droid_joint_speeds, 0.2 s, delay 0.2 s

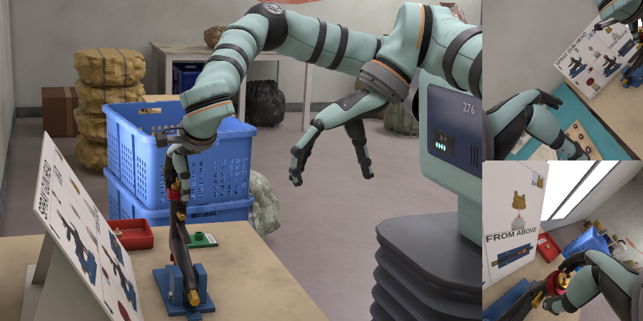R joints 111 38 -106 83 -128 118 -75, 548 -158 975, 0 0 -100, 14 -99 0, 51, tips 13 7 104, 20 71 105, 6 71 105. L joints 83 80 -44 135 115 -112 111, 419 202 1111, 0 0 -100, -100 0 0, 81, tips 13 10 103, 18 -89 104, 3 -90 105. Torso joints 239. Base. Camera 762 948 1350, -27 -92 -27, -96 27 4

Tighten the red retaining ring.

[-0.09, 0.64, 0.05, 0.74, -0.32, -1.28, -0.89, 0.48, -0.001, 0.034, 0.000, 0.000, -0.026, 0.000, 0.000, -0.026, 0.000, -0.01, 0.00, 0.00, 0.00, -0.01, 0.01, 0.00, 0.00, 0.000, 0.000, 0.000, 0.000, 0.000, 0.000, 0.000, 0.000, 0.000, 0.001, 0.000, 0.000, 0.00]
